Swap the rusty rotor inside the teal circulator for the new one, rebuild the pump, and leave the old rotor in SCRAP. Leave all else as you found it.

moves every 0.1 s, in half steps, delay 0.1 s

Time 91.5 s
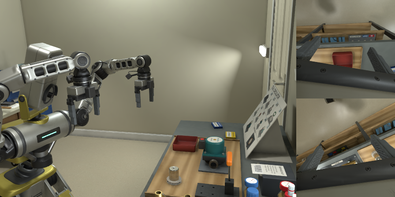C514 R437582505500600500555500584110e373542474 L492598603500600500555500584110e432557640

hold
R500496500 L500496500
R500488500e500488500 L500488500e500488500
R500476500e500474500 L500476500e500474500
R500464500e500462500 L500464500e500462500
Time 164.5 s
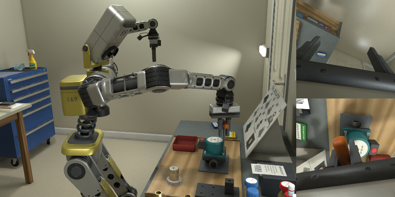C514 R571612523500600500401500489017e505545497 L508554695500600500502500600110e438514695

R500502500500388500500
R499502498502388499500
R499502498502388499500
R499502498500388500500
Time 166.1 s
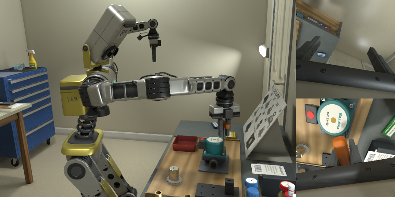C514 R571612522500600500599500514017e505552493 L508554695500600500502500600110e438513695

R503502501500388500500
R501502502500388500500
R501502502500388500500
R500502500500390500500
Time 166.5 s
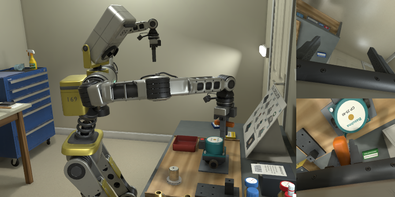C514 R571612522500600500548500587017e505553494 L508554695500600500502500600110e438514695

R500502500500390500500
R500502500500396500500
R500502500500432500500
hold
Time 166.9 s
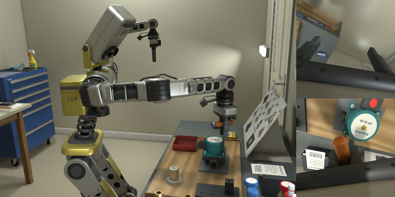C514 R571612523500600500475500597017e505554493 L508554695500600500502500600110e438514695

hold
hold
R500494500500516500500
R500488500500538500500
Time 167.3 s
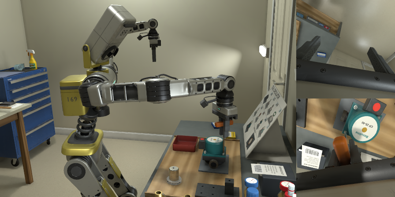C514 R571612523501600500471500596017e505554493 L508554695500600500502500600110e438514695

R500488500500566500500
R500494500500590500500
R500498500500604500500e502492504
R500500500500606500500
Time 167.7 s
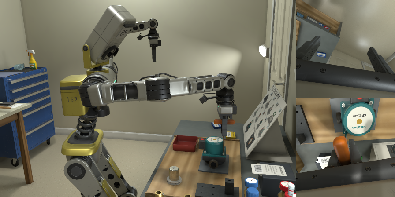C514 R571610522500600500524500597017e505553493 L508554695500600500502500600110e438514695

R500500500500604500500
R499498498502604499500
R499498498502606499500e500488500
R499500498500606500500
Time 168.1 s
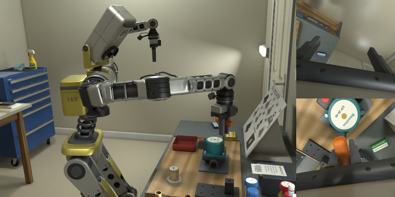C514 R571610522500600500579500561017e505552493 L508554695500600500502500600110e438514695

R498500501500606500500
R499500503500606500500
R500500500500604500500
R500500500500604500500
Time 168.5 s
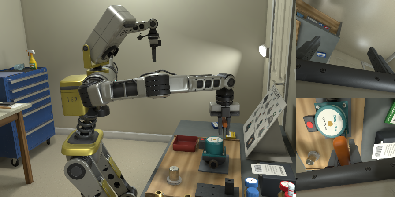C514 R571610522500600500598500478017e505551494 L508554695500600500502500600110e438514695

R500500500500606500500
R498500501500606500500
R499500503500606500500e500488504
R498500501500606500500
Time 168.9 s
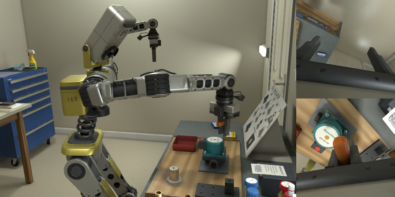C514 R571610522500600500554500416017e505550494 L508554695500600500502500600110e438514695

R500498500500604500500
R500500500500604500500
R501500502500606500500
R501500502500606500500
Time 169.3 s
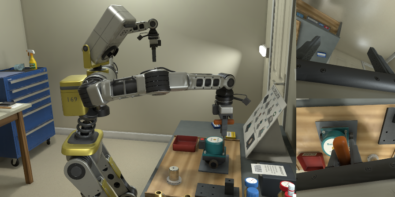C514 R571610523500600500490500400017e505548494 L508554695500600500502500600110e438514695

R501498502500606500500
R500498500500606500500e502484508
R502500499500604500500
R501500502500604500500
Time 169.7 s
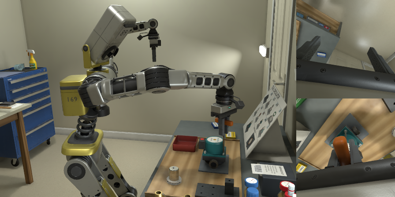C514 R571610523500600500417500444017e505546495 L508554695500600500502500600110e438514695

R500500500500606500500
R502500499500602500500
R500508500500578500500
R500514500500552500500
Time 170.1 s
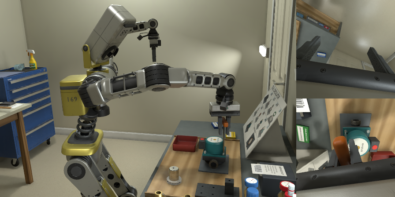C514 R571611523500600500401500514017e505544496 L508554695500600500502500600110e438513695

R500510500500526500500
hold
R500502500
hold
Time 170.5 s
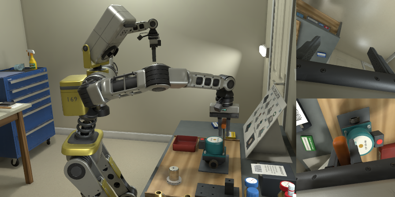C514 R571612523500600500405500531017e505544497 L508554695500600500502500600110e438513695

R500502500500492500500
R500502500500454500500
R500502500500414500500
R500502500500392500500
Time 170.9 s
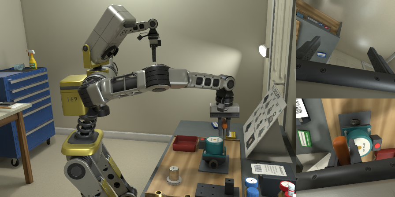C514 R571612523500600500400500509017e505545497 L508554695500600500502500600110e438514695

R500502500500388500500
R500502500500388500500
R500502500500388500500
R499502498500388500500e498502496
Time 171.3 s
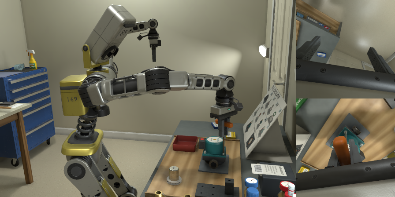C514 R571612523500600500425500434017e505547495 L508554695500600500502500600110e438514695

R499502498500388500500
R499502498500388500500
R500502500500388500500
R500502500500388500500
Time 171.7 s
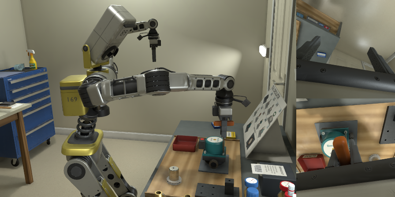C514 R571612523500600500497500400017e505548495 L508554695500600500502500600110e438514695

R499502498500388500500
R501502497501388502500
R502502499501388502500
R502502499500388500500
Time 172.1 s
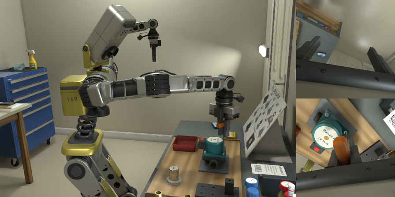C514 R571612522500600500571500430017e505550494 L508554695500600500502500600110e438514695

R500502500500388500500
R502502499500388500500e499504498
R502502499500388500500
R502502499500388500500
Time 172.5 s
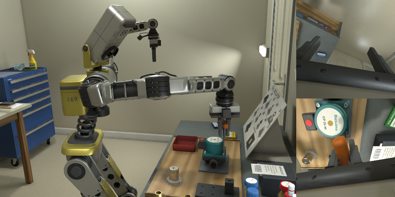C514 R571612522500600500600500504017e505552494 L508554695500600500502500600110e438514695

R502502499500388500500
R502502499500388500500
R503502501500388500500
R501502502500390500500e500502500
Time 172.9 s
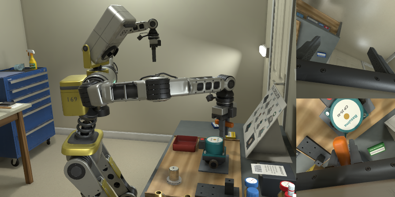C514 R571612522500600500572500569017e505553493 L508554695500600500502500600110e438514695

R501502502500390500500
R501502502500388500500
R500502500501396502500
R500502500500434500500
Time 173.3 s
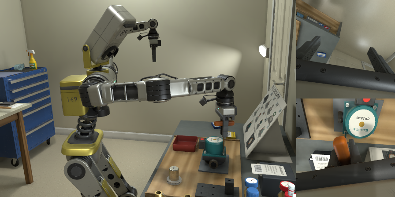C514 R571612523500600500490500599017e505554493 L508554695500600500502500600110e438514695

R500502500500474500500
hold
hold
R501494502
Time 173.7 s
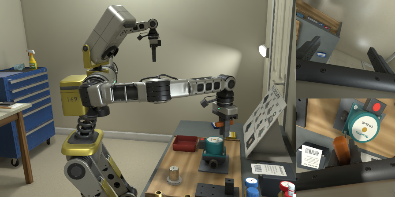C514 R571612523500600500470500595017e505555493 L508554695500600500502500600110e438514695

R501486502500506500500
R503484501500534500500
R505490502500568500500
R511494504500594500500e505486515
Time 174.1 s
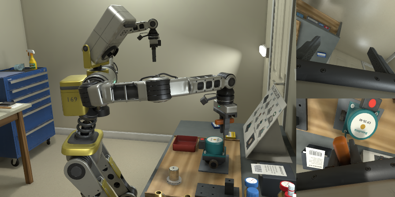C514 R572610523500600500486500599017e505554494 L508554695500600500502500600110e438514695

R514494506500608500500e507490519
R513494509500616500500e507494519
R512496510500618500500e507496519
R512496510499618498500e509496518
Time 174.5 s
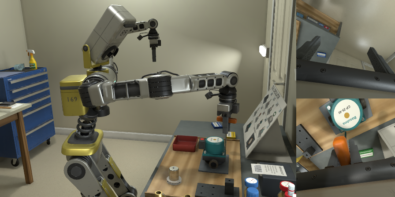C514 R574609524500600500552500585017e507552497 L508554695500600500502500600110e438513695

R511496513500616500500e504494518
R509498513500616500500
R508498516500618500500
R508498516500618500500
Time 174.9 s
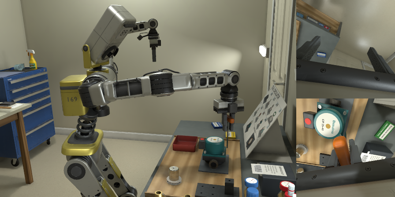C514 R576608527500600500600500505017e509551502 L508554695500600500502500600110e438513695

R506498517499618498500
R503500516499618498500
R504500518500618500500
R504500518500618500500
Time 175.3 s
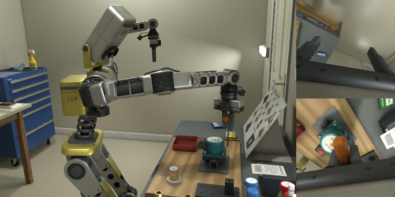C514 R577608531500600500569500427017e510550505 L508554695500600500502500600110e438514695

R503502519500618500500
R500502518500616500500
R500502518500616500500e503492514
R500502518500618500500e500488513
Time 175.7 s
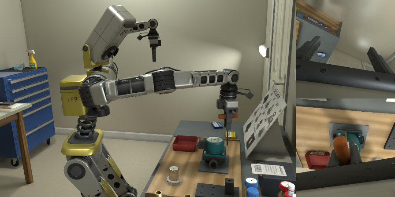C514 R578608534500600500490500401017e511550508 L508554695500600500502500600110e438514695

R498502519499618498500
R497504517500618500500
R495506516500618500500
R495506513500618500500
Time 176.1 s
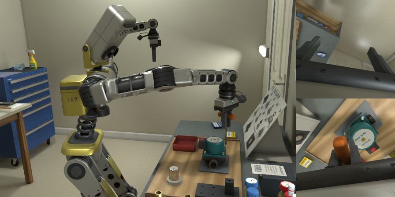C514 R578609538500600500417500444017e511548511 L508554695500600500502500600110e438514695

R495506512500614500500
R495504509500598500500
R498504505500576500500
R499502503500544500500
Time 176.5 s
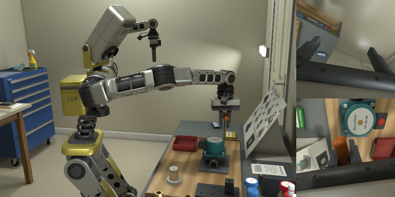C514 R577610540500600500401500516017e511547512 L508554695500600500502500600110e438514695

hold
R500498500500502500500
hold
R500500500
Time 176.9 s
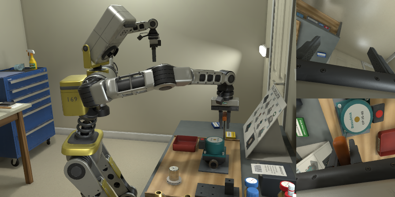C514 R577610541500600500404500529017e511547512 L508554695500600500502500600110e438514695

hold
R499504498
R499508498
R500512500
R500512500
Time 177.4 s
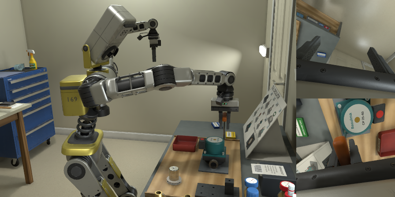C514 R577611540500600500404500529017e511547512 L508554695500600500502500600110e438514695

R500510500
hold
hold
hold
R500502500500456500500
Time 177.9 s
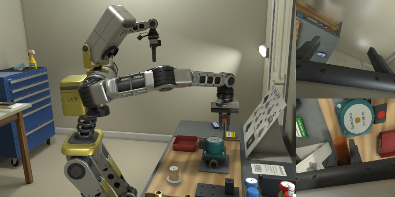C514 R577613541500600500404500529017e511548512 L508554695500600500502500600110e438514695

R500502500500410500500
R498502501500390500500
R498502501500388500500
R500502500500388500500
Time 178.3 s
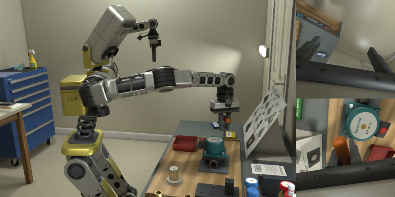C514 R576613541500600500403500478017e511549511 L508554695500600500502500600110e438514695

R499502498501388502500e500502500
R499502498501388502500
R497502499500388500500
R499502498500388500500
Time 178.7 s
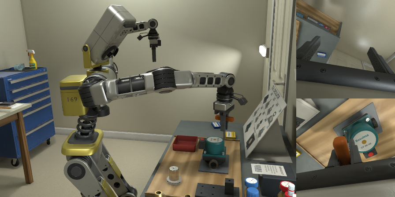C514 R576613540500600500450500413017e511550510 L508554695500600500502500600110e438514695

R499502498500388500500
R500502500500388500500
R500502500500388500500
R500502500500388500500
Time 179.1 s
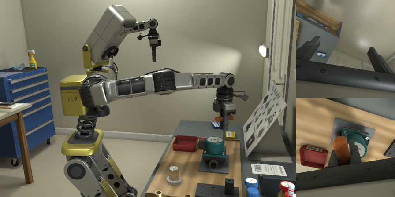C514 R576613540500600500530500404017e511551509 L508554695500600500502500600110e438514695

R499502498500388500500
R500502500500388500500
R502502499501388502500
R502502499499388503500
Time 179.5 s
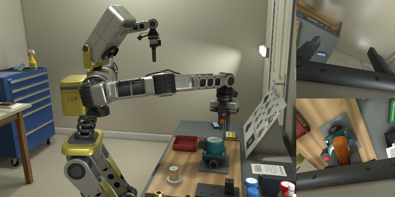C514 R576613540501600500590499457017e511553508 L508554695500600500502500600110e438514695

R500502500500388500500
R500502500500388500500
R500502500500388500500e504500503
R500502500500388500500
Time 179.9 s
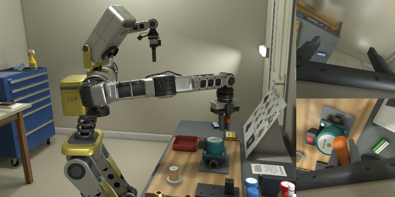C514 R576613540500600500593500536017e511555508 L508554695500600500502500600110e438514695

R500502500500388500500
R501502502499388503500
R501502502499388503500
R501502502500388500500
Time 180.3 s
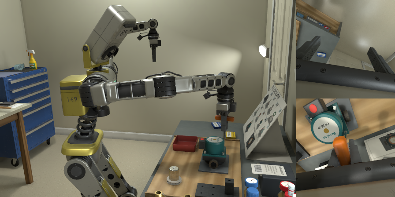C514 R577613540500600500537500593017e512555509 L508554695500600500502500600110e438514695

R500502500500394500500
R500502500500434500500
R500502500500476500500
R500502500500496500500
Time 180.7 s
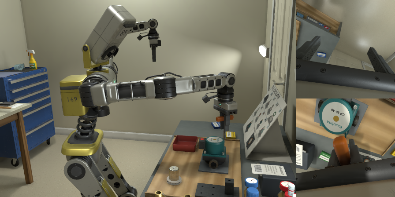C514 R577613540500600500469500595017e512556509 L508554695500600500502500600110e438514695

hold
R500502500500504500500
R500494500500518500500
R500488500500536500500
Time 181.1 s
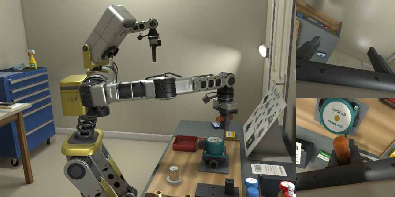C514 R577613540500600500468500595017e512556509 L508554695500600500502500600110e438514695

R500488500501566502500
R500494500500590500500
R500500500500602500500e498490501
R499500498500604500500
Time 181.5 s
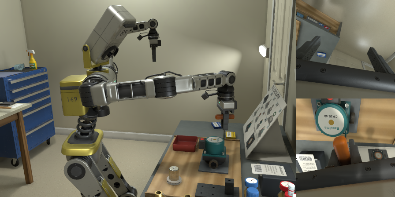C514 R577611540500600500502500600017e512555509 L508554695500600500502500600110e438514695

R499498498500606500500
R499498498500606500500
R500500500500604500500
R500500500500604500500
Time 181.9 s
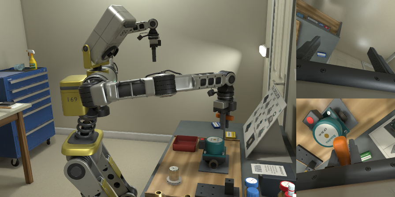C514 R576611540500600500571500570017e511553509 L508554695500600500502500600110e438514695

R498500501500606500500
R498500501500606500500
R500500500500606500500
R500500500499606498500
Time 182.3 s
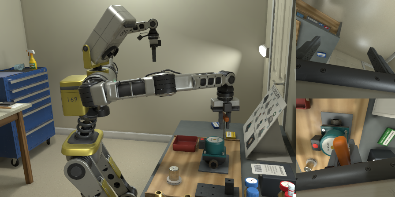C514 R576611540500600500600500491017e511553509 L508554695500600500502500600110e438514695

R498500501499604498500e500488500
R498500501500604500500
R499498503500606500500
R501500502500606500500
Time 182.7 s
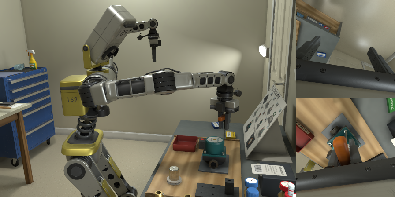C514 R576611540500600500565500424017e511551509 L508554695500600500502500600110e438514695

R500500500500606500500
R500500500500606500500
R500498500500604500500
R501498502500604500500
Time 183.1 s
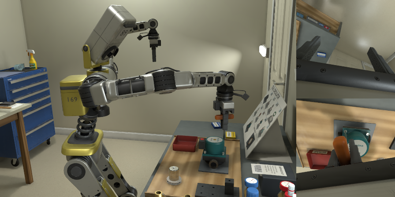C514 R576611540500600500493500400017e511550509 L508554695500600500502500600110e438514695

R501500502500606500500e499488507
R500500500500606500500
R500500500500606500500
R500500500500604500500
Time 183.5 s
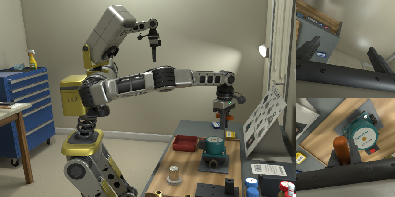C514 R576611540500600500425500433017e511548511 L508554695500600500502500600110e438514695

R503500501500604500500
R503500501500602500500
R500508500500580500500
R500512500500552500500
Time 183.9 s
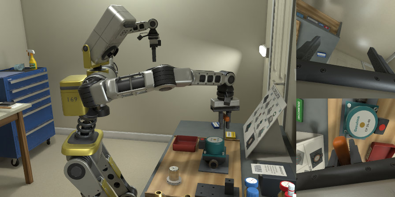C514 R576611541500600500400500494017e511547512 L508554695500600500502500600110e438514695

R499510498500526500500
R500504500
hold
hold
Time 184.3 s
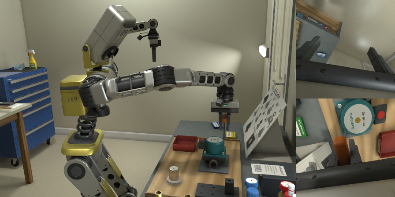C514 R576613541500600500404500528017e511548512 L508554695500600500502500600110e438514695

R500502500500454500500
R500502500500408500500
R498502501500390500500
R498502501500388500500
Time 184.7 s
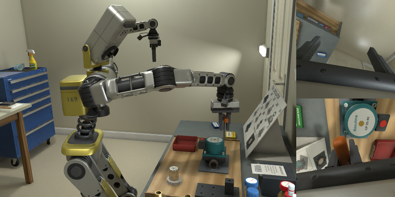C514 R576613541500600500400500496017e511548511 L508554695500600500502500600110e438514695

R500502500500388500500
R499502498501388502500
R499502498500388500500
R499502498500388500500
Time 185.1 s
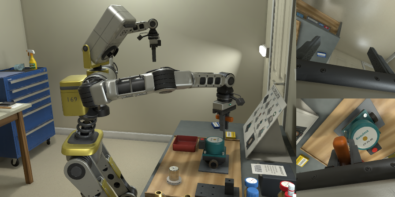C514 R576613540500600500435500424017e511550510 L508554695500600500502500600110e438514695

R499502498500388500500e499500498
R499502498500388500500
R500502500500388500500
R500502500500388500500
